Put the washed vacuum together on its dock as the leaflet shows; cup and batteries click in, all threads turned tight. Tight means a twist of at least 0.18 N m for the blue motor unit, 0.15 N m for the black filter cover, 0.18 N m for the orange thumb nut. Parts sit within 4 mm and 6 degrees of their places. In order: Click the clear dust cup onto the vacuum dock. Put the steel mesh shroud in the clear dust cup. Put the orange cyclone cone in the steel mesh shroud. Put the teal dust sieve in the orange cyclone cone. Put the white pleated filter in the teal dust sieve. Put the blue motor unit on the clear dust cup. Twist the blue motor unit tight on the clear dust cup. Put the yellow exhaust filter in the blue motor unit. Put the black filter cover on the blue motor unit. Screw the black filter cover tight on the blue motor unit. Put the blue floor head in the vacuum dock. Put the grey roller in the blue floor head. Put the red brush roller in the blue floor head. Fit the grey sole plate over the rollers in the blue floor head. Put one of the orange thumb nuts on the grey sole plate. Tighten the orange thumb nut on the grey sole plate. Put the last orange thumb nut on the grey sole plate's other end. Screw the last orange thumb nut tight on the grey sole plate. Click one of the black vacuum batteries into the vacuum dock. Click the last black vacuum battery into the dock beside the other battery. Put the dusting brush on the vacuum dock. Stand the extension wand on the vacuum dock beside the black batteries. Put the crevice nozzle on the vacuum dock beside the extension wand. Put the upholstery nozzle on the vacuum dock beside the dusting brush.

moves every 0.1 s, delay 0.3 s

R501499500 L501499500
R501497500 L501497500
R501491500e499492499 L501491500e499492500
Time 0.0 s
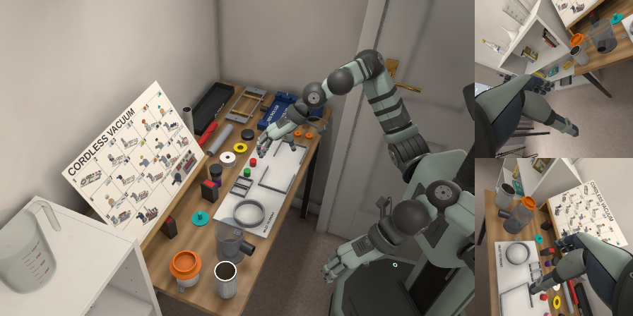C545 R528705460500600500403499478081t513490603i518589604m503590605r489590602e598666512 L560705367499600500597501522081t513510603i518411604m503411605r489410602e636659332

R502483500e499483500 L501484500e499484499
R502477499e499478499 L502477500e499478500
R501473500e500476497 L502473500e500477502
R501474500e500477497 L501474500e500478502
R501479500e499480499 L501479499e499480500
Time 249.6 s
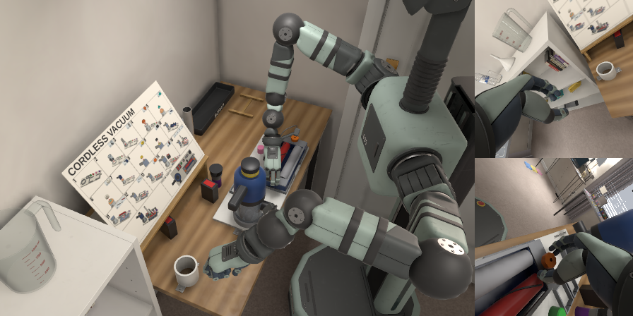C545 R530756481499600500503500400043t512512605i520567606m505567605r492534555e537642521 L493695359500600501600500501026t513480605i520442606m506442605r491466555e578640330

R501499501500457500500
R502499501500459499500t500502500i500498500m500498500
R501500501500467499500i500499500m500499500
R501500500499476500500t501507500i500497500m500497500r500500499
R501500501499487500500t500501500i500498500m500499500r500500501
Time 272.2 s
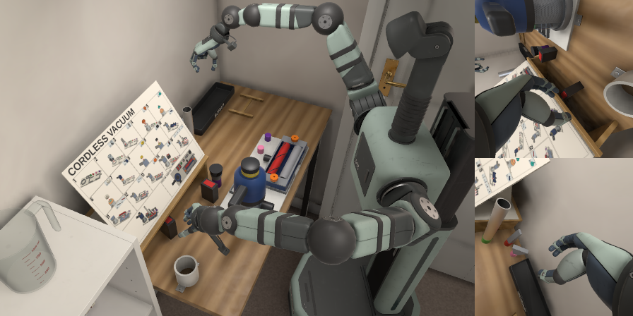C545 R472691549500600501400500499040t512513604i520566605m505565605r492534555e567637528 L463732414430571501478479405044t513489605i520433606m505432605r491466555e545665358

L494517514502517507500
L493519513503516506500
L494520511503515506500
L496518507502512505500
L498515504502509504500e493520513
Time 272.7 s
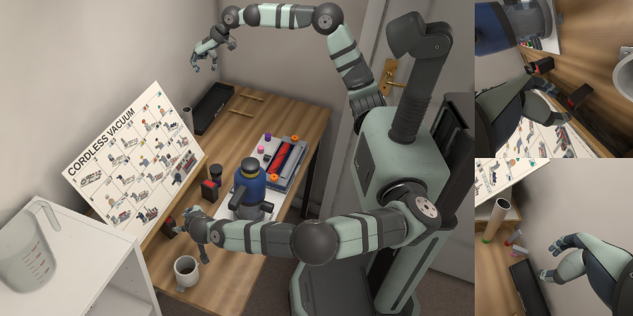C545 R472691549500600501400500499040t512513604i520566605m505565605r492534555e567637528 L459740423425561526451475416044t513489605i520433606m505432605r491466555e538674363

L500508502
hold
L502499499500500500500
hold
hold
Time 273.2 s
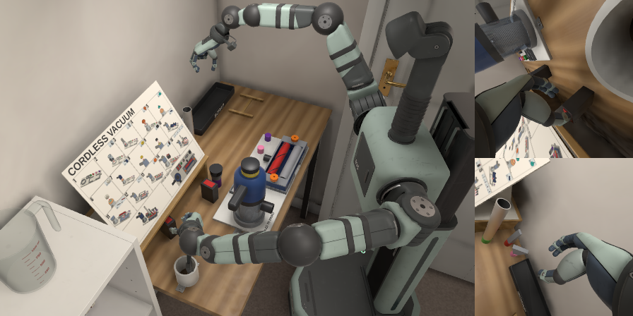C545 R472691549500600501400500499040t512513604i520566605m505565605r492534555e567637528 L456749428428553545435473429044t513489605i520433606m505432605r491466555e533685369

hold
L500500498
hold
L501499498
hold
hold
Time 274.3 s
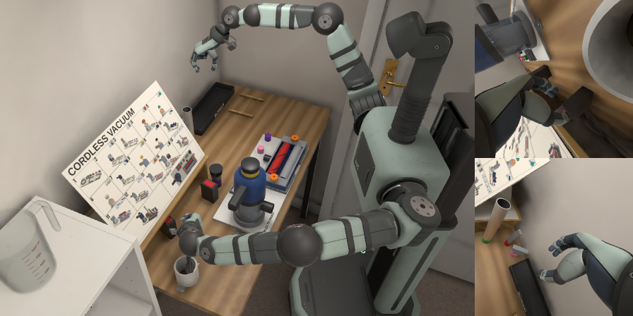C545 R472691549500600501400500499040t512513604i520566605m505565605r492534555e567637528 L456749428428553545435473429044t513489605i520433606m505432605r491466555e533686369

L487509509r500500501
L490507507
L495503503
L500501500
hold
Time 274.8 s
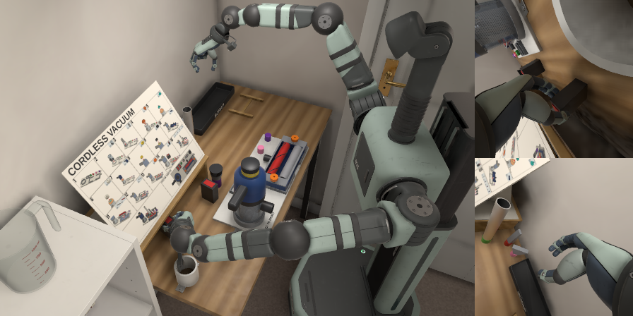C545 R472691549500600501400500499040t512513604i520566605m505565605r492534555e567637528 L448754433427551545436472428039t513486605i520435606m505435605r491466556e530695378

Lt500498500i500502500m500502500
Lt500494500i500505500m500505500
Li500505500m500505500
Lt500495500i500503500m500505500
Lt500495500i500499500m500505500
Lt500501500m500505500
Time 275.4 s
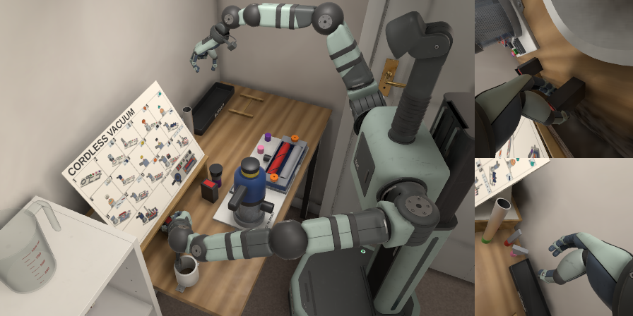C545 R472691549500600501400500499040t512513604i520566605m505565605r492534555e567637528 L447755434427551545436472428034t513484605i520437606m505437605r491466556e530698381

Lm500505500
Lt500492498i500505499m500503498r500500499
Lt501483496i499509498m500505497r500500497
Lt501477493i499512497m499508496
Lt501480494i499510498
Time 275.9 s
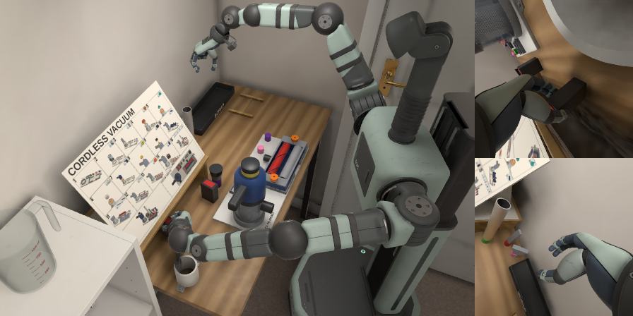C545 R472691549500600501400500499040t512513604i520566605m505565605r492534555e567637528 L447755434427551545436472428031t513484605i520437606m505443606r491466556e530698381

Lr500500498
Lm500509497r500500498
Lr500500498
hold
Li499510498r500500498
hold
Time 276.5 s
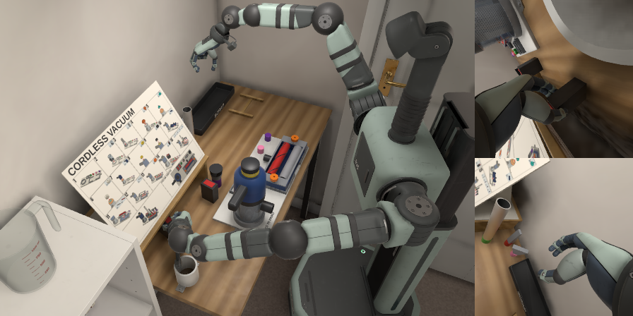C545 R472691549500600501400500499040t512513604i520566605m505565605r492534555e567637528 L447755434427551545436472428026t513479604i520439605m505442605r491466552e530698381

L503499499
Lr500499498
L503499499
hold
hold
Lt503482495r500499499
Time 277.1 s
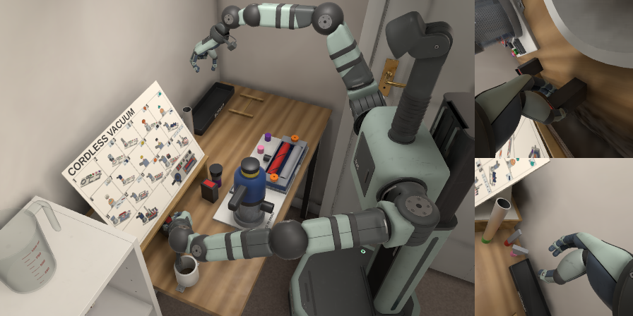C545 R472691549500600501400500499040t512513604i520566605m505565605r492534555e567637528 L447755434427551545436472428026t512479604i519440605m505442605r491466549e530698380

L508497496
L518493490
L529484486500499501500
L537473486500497501500
L538464494500497500500
L531457507500497499500
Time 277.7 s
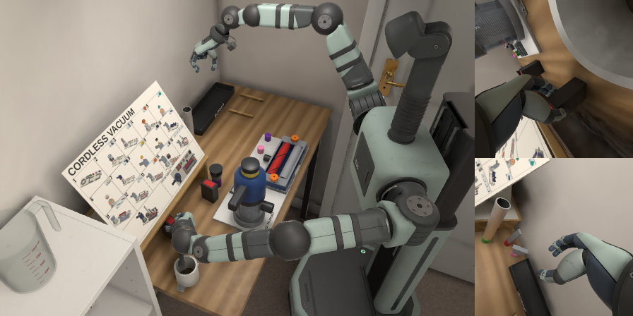C545 R472691549500600501400500499040t512513604i520566605m505565605r492534555e567637528 L450754432427552544437472428026t513479604i520439605m505442605r491464547e531692376

L521453518500497499500
L513453526500496500500
L510455532500496500500
L510456536500496500500t500482495r500499500e509476516
L514459537500496500500
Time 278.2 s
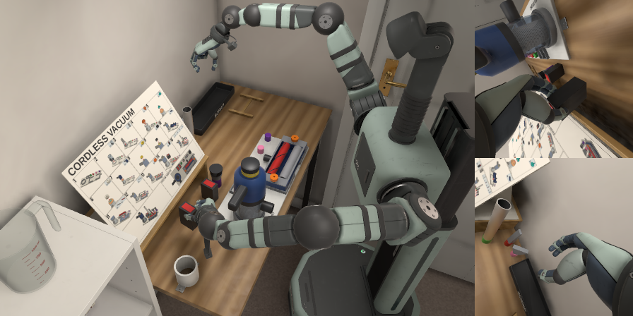C545 R472691549500600501400500499040t512513604i520566605m505565605r492534555e567637528 L466734432424551539441471424026t514480604i520439605m505442605r491464547e540665368

L521464537500495500500
L529470536500495500500
L537476534500495500500
L543483532500496500500
L546490531500496500500
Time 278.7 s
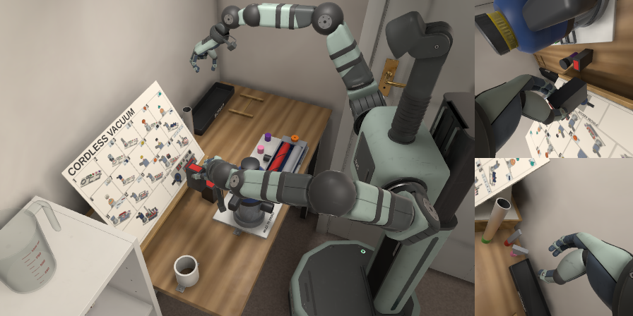C545 R472691549500600501400500499040t512513604i520566605m505565605r492534555e567637528 L473712451421552533448471420026t513479604i520440605m505442605r491463547e547649376

L545496530501496500500e516485519
L543501531501496500500e513489523
L536511530500496500500e506494529
L526526527500497500500e496503533
L516540521500498500500e486513532
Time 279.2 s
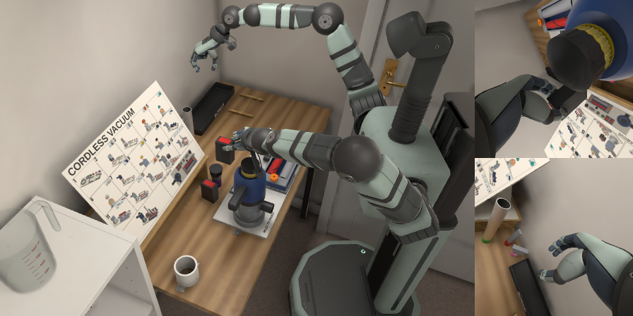C545 R472691549500600501400500499040t512513604i520566605m505565605r492534555e567637528 L496705469418552526455471415026t513479604i520440605m505442605r491463547e558637387

L509549513500498500500e479521529
L506552507e476527525
L504553503e475531522
L503548501e477531518
L502540500500500501500e481529514
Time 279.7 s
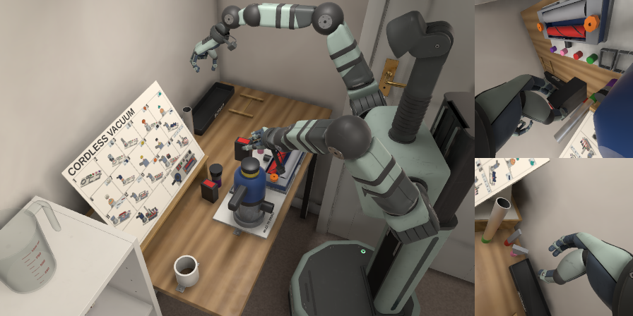C545 R472691549500600501400500499040t512513604i520566605m505565605r492534555e566637528 L508722482417552521460471413026t513479604i520440605m505442605r491463547e555640403

L502527499e487521509
L502511499
hold
L501498499
hold
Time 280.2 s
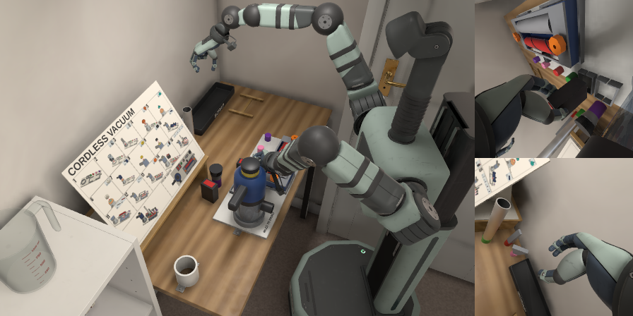C545 R472691549500600501400500499040t512513604i520566605m505565605r492534555e567637528 L509746484417551521461471413026t513479604i520440605m505442605r491463547e545654412

hold
hold
L500499499
hold
L500499499
hold
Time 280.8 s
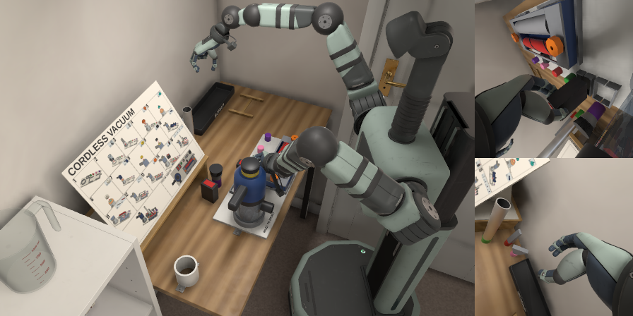C545 R472691549500600501400500499040t512513604i520566605m505565605r492534555e567637528 L508746484417551521461471413026t513479604i520440605m505442605r491463547e544654412

hold
L501498499502500500500
L501498499504501500500
L501499499
L501499499501500500500
